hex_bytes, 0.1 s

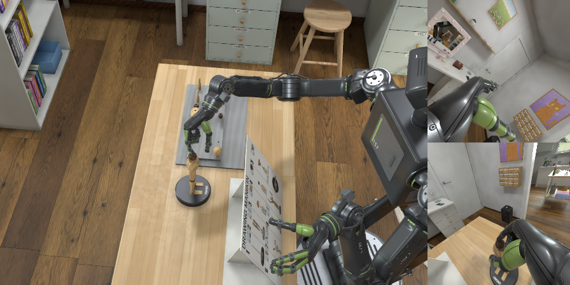R -11 1356 1019, 14 74 -66, -97 -4 -26, 20, tips 16 22 125, 15 72 125, 6 43 74, -10 40 66, -21 39 60. L 176 1113 565, -100 -2 2, 2 9 100, 96, tips 15 12 123, 21 -106 124, 4 -106 125, -13 -107 122, -28 -104 102. Base. Camera 1599, 2 79 61, 100 -3 0

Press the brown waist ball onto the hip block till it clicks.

80B80B80E800800800C9F800800800800800800800800800800800800800800800800800800800800800000800800800800800800800800800800800800800800800800800800
